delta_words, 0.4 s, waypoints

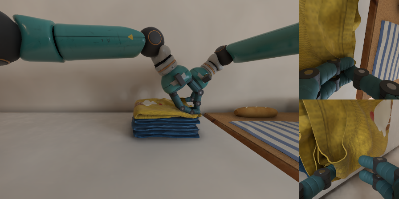R 110 74 487, -73 69 5, -69 -72 -8, 26, tips 0 -22 145, 12 21 146, -12 21 146. L 143 92 365, 60 79 13, 79 -61 7, 0, tips 0 2 143, 12 -2 145, -12 -2 145. Base. Head 0 10. Camera 976, 0 17 99, 100 0 0

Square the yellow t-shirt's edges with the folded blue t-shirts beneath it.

R right 4 down 3 away 1 close 10t500505500i500494500m500495500 L down 4 tipaway 0 open 1t500488493i500510495m500509495 E500500
